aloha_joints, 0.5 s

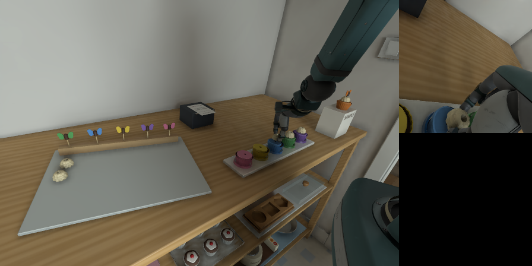R joints 66 26 129 -13 0, 269 -431 892, 0 0 -100, 41 -91 0, 15, tips 15 26 124, 15 68 125, 6 44 65. Torso joints 636. Base. Camera 268 265 1213, 36 -81 -47, -90 -44 7
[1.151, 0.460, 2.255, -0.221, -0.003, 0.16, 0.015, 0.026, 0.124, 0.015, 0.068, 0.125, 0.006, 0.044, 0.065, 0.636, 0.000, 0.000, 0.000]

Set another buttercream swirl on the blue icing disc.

[1.148, 0.491, 2.253, -0.251, 0.000, 0.00, 0.015, 0.032, 0.123, 0.016, 0.060, 0.124, 0.006, 0.044, 0.065, 0.636, 0.000, 0.000, 0.000]
